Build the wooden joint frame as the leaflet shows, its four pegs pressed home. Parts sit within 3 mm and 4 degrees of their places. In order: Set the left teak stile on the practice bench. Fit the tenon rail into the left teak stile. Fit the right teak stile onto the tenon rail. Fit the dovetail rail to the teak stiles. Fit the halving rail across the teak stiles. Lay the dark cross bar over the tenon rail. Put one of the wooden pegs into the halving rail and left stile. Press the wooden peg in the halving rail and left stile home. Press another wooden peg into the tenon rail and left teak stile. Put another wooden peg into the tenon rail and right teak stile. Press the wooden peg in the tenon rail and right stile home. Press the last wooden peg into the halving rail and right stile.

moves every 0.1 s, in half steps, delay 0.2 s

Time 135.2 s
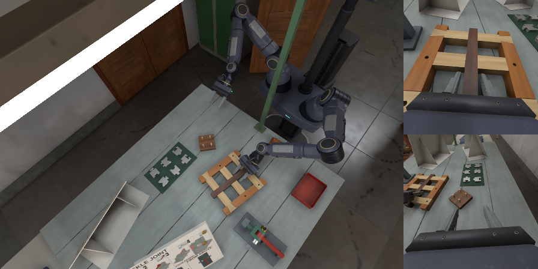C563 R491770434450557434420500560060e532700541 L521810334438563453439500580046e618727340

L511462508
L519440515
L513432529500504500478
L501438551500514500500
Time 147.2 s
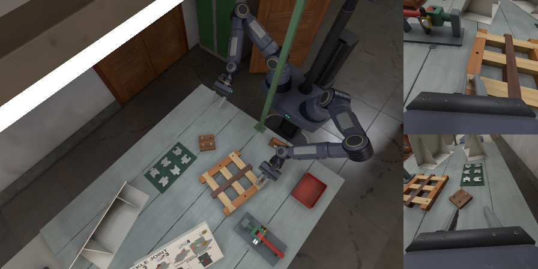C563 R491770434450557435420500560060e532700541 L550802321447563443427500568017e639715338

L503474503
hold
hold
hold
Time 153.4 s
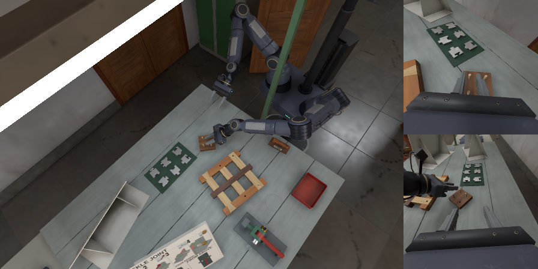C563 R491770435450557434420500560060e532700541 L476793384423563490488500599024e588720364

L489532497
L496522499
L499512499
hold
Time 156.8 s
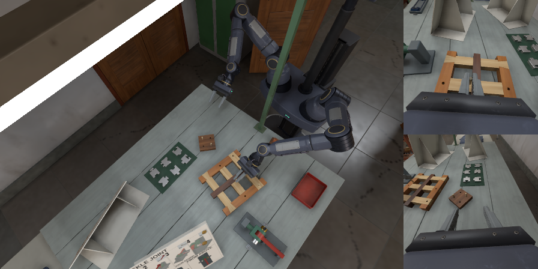C563 R491770434451557434420500560060e532700542 L520788322440563451437500577007e621709345

L530526451500488500500
L511530474
L503526489
L499514499
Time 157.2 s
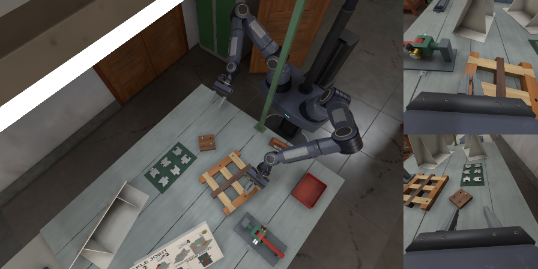C563 R491770434450557434420500560060e532700542 L530790307446563444427500569007e627709343

hold
hold
hold
hold
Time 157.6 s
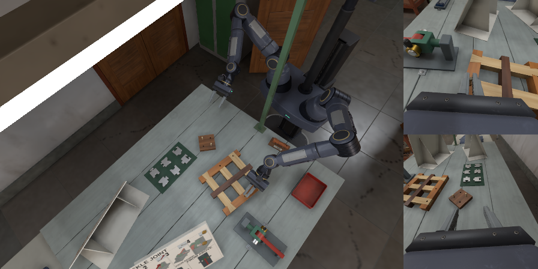C563 R491770434450557434420500560060e532700542 L530794306447563443427500568007e626713342

hold
L499496501
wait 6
L503508503
L503514503499500501500
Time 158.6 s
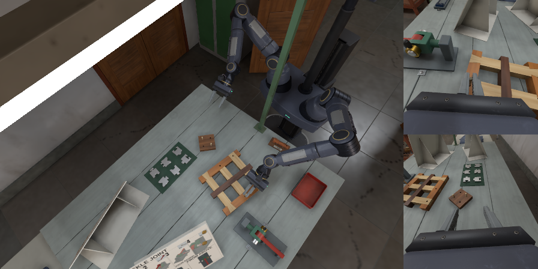C563 R491770434450557434420500560060e532700542 L530794306447563443427500568007e626712342

L501512501
hold
hold
hold
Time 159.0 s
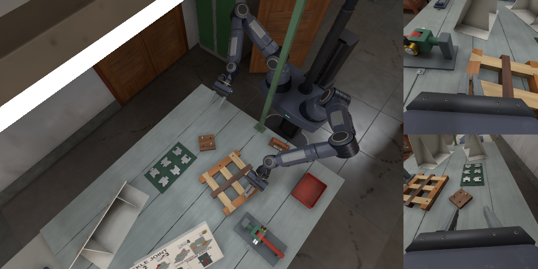C563 R491770434450557434420500560060e532700542 L530796306446562443427500568007e625714341

L503502500
L503506500
L503508500
L501508501
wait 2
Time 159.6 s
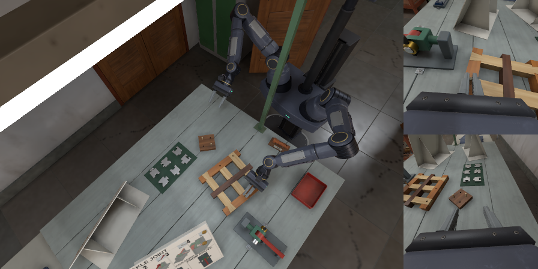C563 R491770434450557434420500560060e532700542 L530797306446562443427500568007e625715341

hold
L503508500
L503516500
L503522500
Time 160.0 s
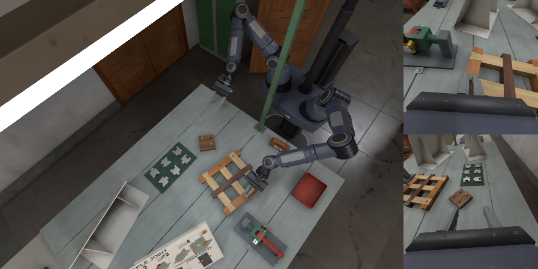C563 R491770434450557434420500560060e532700542 L530798306446562443427500568007e625716341

L501518501
L501510501
hold
hold
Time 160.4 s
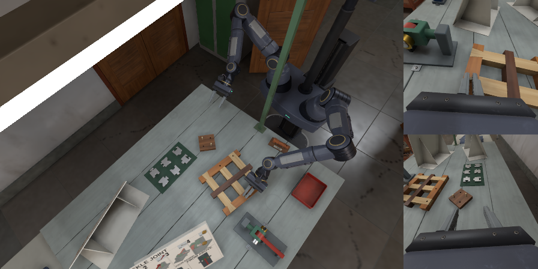C563 R491770434450557434420500560060e532700542 L530802306446562443427500568007e625719340

hold
L501504501
L501510501
L503514500
L503518500
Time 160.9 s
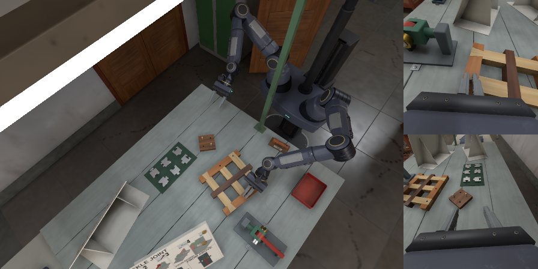C563 R491770434450557434420500560060e532700542 L530803306446562443427500568007e624720340

L503520500
L501516501
L503510503
L503502503503500497500
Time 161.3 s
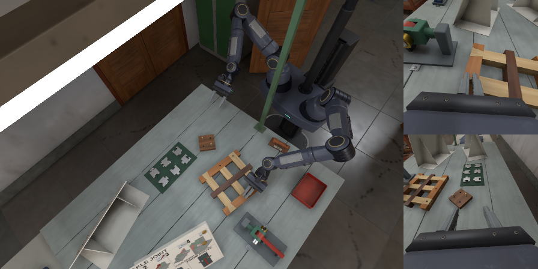C563 R491770435450557434420500560060e531700541 L530803306446561442427500568007e624721339

L503496503
L503490503
L503488503
hold
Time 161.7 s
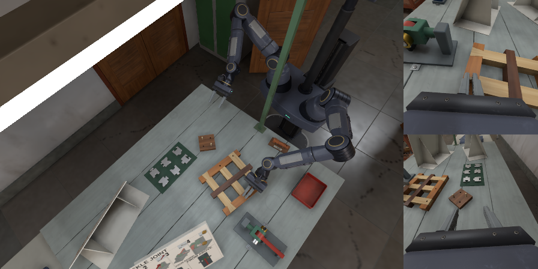C563 R491770434450557435420500560060e531700541 L530803306447562442427500568007e624720340

hold
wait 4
L501500501
L503504500500500500517
L503504500
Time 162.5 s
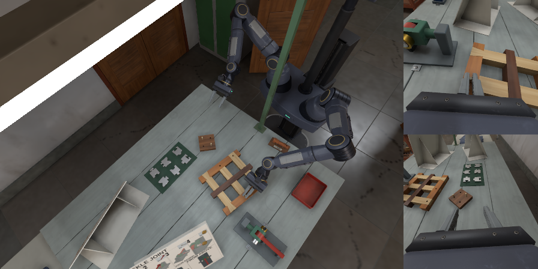C563 R491770434450557435420500560060e532700542 L530802306447562443427500568007e624719340

hold
hold
hold
hold
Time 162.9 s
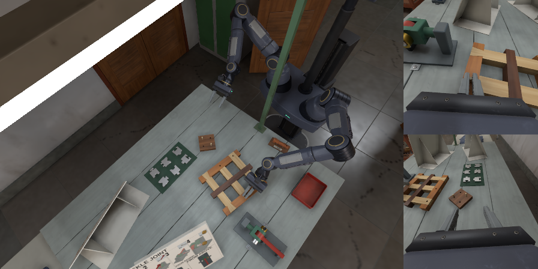C563 R491770434450557434420500560060e532700542 L530803306447562443427500568010e624720340

R501500501500500500464 L501498501
R500502494500502500500 L504488504
R497506489500504500500 L507470507
R491512475501506499500 L513444515
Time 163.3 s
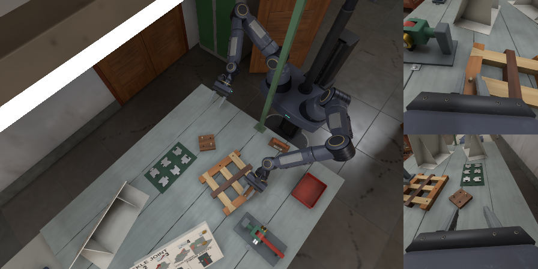C563 R491770434450557435420500560058e532700542 L530803306447562443427500568024e624720340

R485520464501510499500 L522422524
R482528449503512497500 L540420539499508501500
R479536441503514497500 L559428554497516503500
R476538435503516497500 L572442564499524504500e592442519
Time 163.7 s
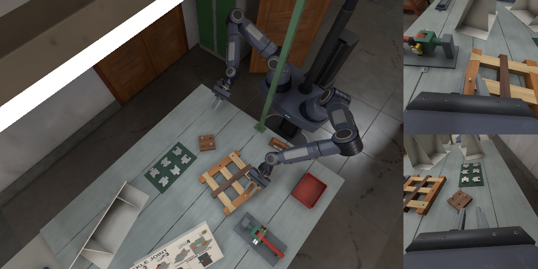C563 R488774428447558438424500565024e525705537 L533791309447562443427500568024e628711342

R476538435503518497500 L578452569499530504500
R476538433504516499500 L582458573497532503500
R478536437504516499500 L581458572497532503500
R480532445501514499500 L576460571499530504500
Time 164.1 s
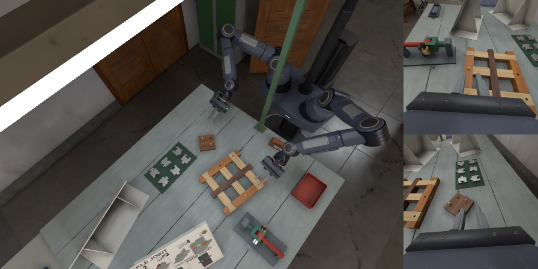C563 R483782415442561445432501573024e512716521 L548779322435560452440500580024e646698347

R485524455501512499500 L571464562500528503500
R490516471501508499500 L552474547499520501500
R493510482 L533482532499514501500
R496504493500502500500 L514492517
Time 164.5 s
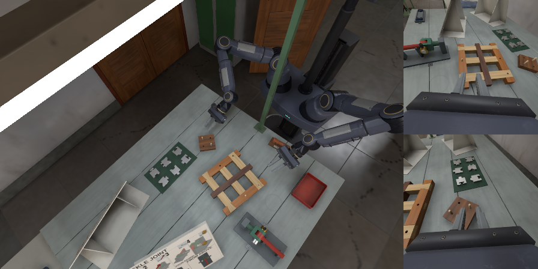C563 R479788403438563452438500579024e506724506 L563771336426558465457500590024e665688356

hold
hold
hold
hold
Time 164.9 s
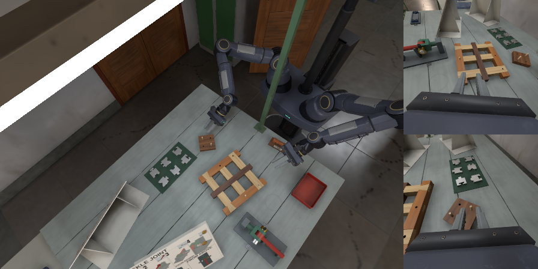C563 R478789402438563453440500580024e506725502 L566770338424557468461500592024e671687359

hold
R500498503
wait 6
R494504497
R487512490
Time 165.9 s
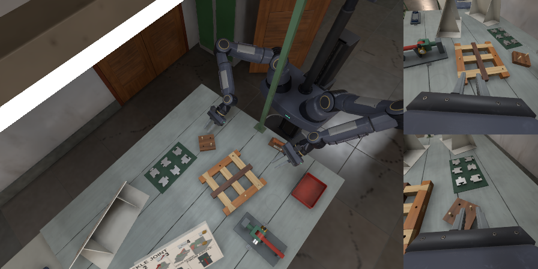C563 R478789402438563453440500580024e506725502 L566770338424557468461500592024e671687359

R476526479
R465538472
R470542477
R480542483
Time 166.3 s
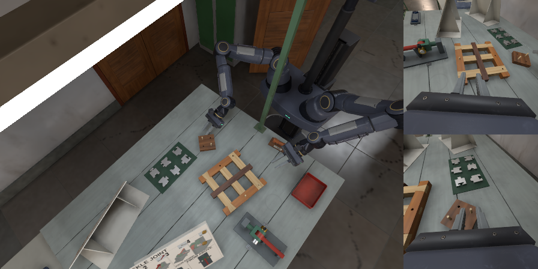C563 R474793399438563453440500580024e505728500 L566770338424557468461500592024e671687359

R490532490 L503498503
R496524496
R497514500
hold
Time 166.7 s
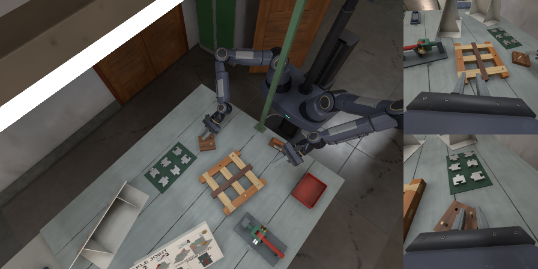C563 R470801395438563453440500580024e504735496 L566770338424557468461500592024e671687359

hold
R503498503500500500476
hold
hold
hold
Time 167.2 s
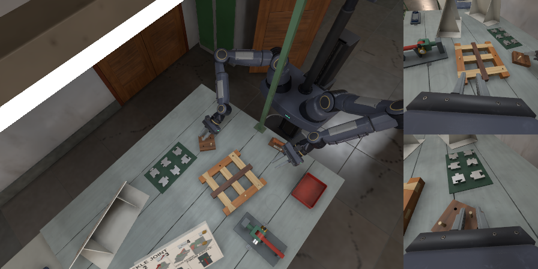C563 R470803395438563453439500580024e503736495 L566770338424557468461500592024e671687359

hold
hold
hold
hold
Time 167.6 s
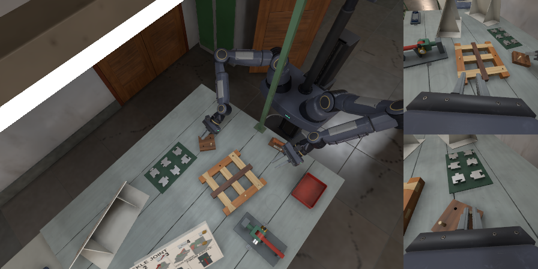C563 R470803395438563453440500580007e503736495 L566770338424557468461500592024e671687359

R501484501
R501468501
R501446501
R504434496e506462503
R522438468500492500500
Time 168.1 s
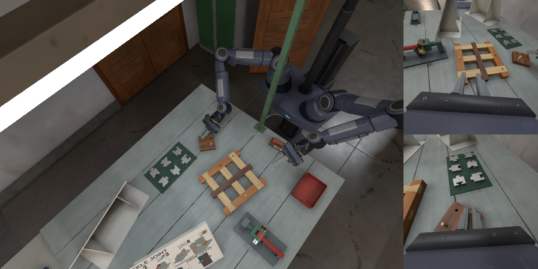C563 R470799395438563453439500580007e504734496 L566770338424557468461500592024e671687359

R544456434500484500500
R558478411500480500500
R566490402500478500500
R569498400500476500500
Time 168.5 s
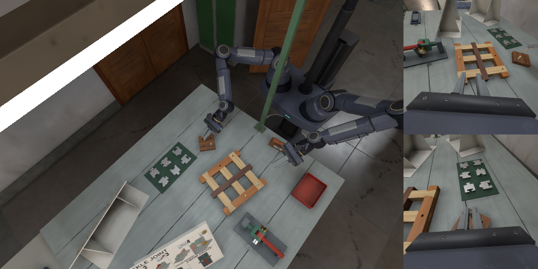C563 R475788386441563449434500575007e505727493 L566770338424557468461500592024e671687359

R569498400499476501500
R567498401499476501500e515522423
R563500408499478499500
R547512425499484499500
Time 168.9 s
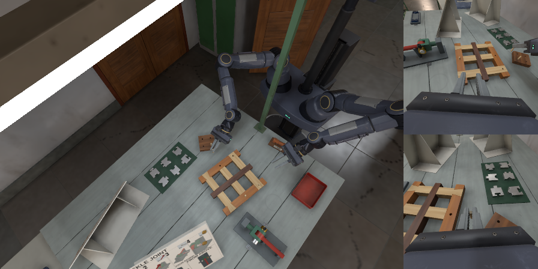C563 R489788365450563440423499563007e507728477 L566770338424557468461500592024e671687359

R529524447500490500500
R511530471499494501500
R503526489
R499514499
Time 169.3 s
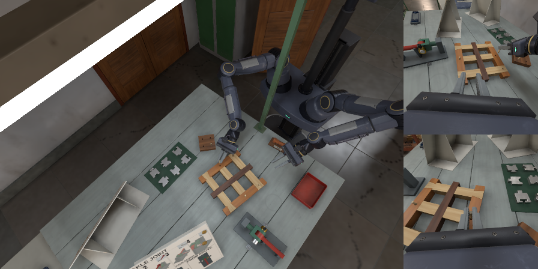C563 R497791350457563435416500555007e510733464 L566770338424557468461500592024e671687359

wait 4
R500498503
hold
hold
hold
R499506504
R499512504
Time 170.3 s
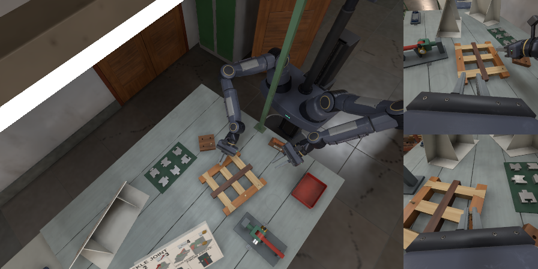C563 R497794349457562434416500554007e511736462 L566770338424557468461500592024e671687359

R499510504
hold
hold
hold
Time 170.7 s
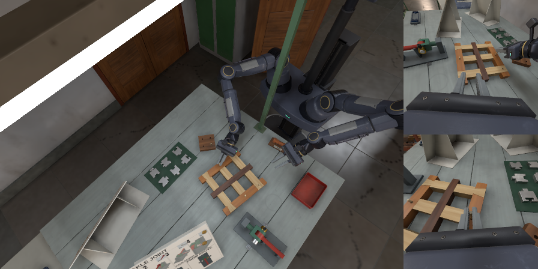C563 R496796350457562434416500554007e510737462 L566770338424557468461500592024e671687359

R501502504
R500506503
R500510503
R501510501
hold
R500500503
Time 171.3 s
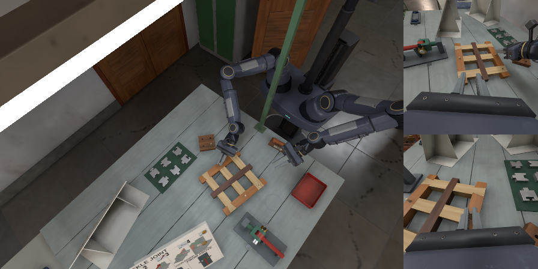C563 R496797350458562434416500554007e510738462 L566770338424557468461500592024e671687359

hold
hold
R500506503
R500514503
R500520503
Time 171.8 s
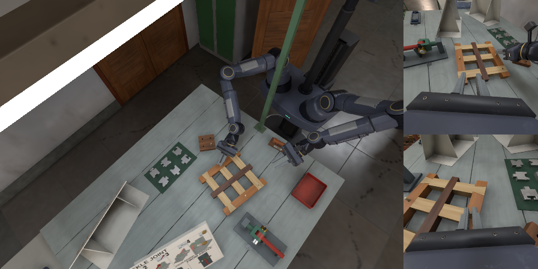C563 R497798350458562434416500554007e510738462 L566770338424557468461500592024e671687359

R500518503
R500512503
hold
hold
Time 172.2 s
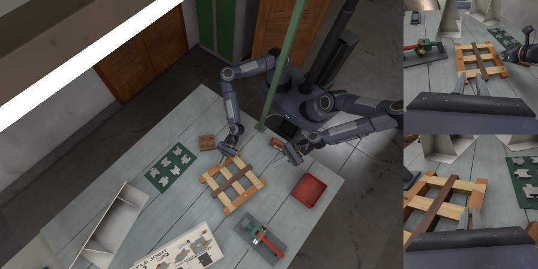C563 R497801350458562434416500554007e510740462 L566770338424557468461500592024e671687359

R500504503501500499510
R500504503501500499509
hold
hold
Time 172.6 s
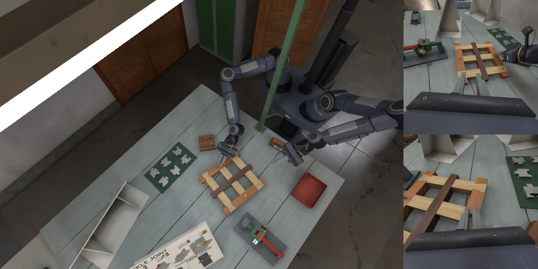C563 R497802350458562434416500554007e510741462 L566770338424557468461500592024e671687359

hold
hold
R501494501
R501486501
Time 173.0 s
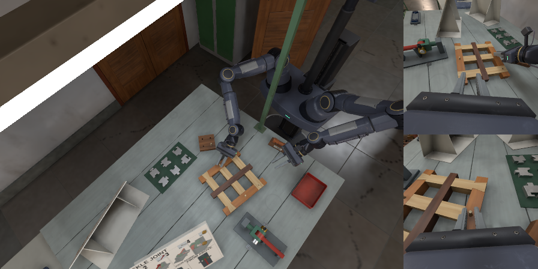C563 R496803350458563435416500554016e510741462 L566770338424557468461500592024e671687359

R501476501
R503472503
R503474503
R501482501
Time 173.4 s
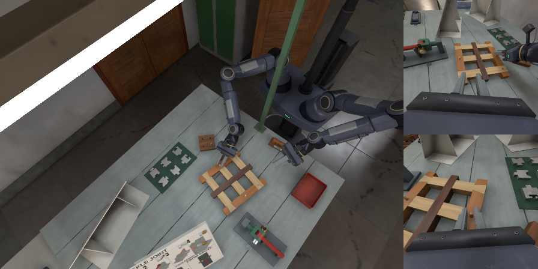C563 R497800350458563435416500554016e510739462 L566770338424557468461500592024e671687359

hold
R501498501
R501498501500500500484
hold
R500498503
